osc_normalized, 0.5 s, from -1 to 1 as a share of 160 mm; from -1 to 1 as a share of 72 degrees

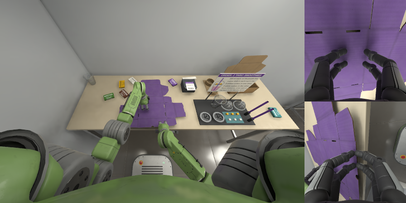R 357 -73 43, 55 -1 -83, -83 1 -55, 0, tips 18 -8 145, 18 6 145, -18 9 146, -18 -6 145. L 549 54 28, 7 -12 -99, 100 1 7, 40, tips 18 28 147, 18 -28 146, -18 -28 147, -18 28 147. Base. Head 0 57. Camera 101 0 783, 54 0 -84, 0 -100 0

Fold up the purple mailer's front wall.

[0.133, 0.003, 0.088, 0.000, 0.350, 0.001, 0.98, 0.000, -0.013, 0.012, 0.000, 0.017, 0.015, 0.000, 0.019, 0.018, 0.000, -0.019, 0.016, -0.007, 0.001, -0.112, 0.000, 0.000, 0.000, 0.36, 0.000, 0.000, 0.000, 0.000, 0.000, 0.000, 0.000, 0.000, 0.000, 0.000, 0.000, 0.000, 0.000, 0.000, 0.000, 0.000, 0.000]
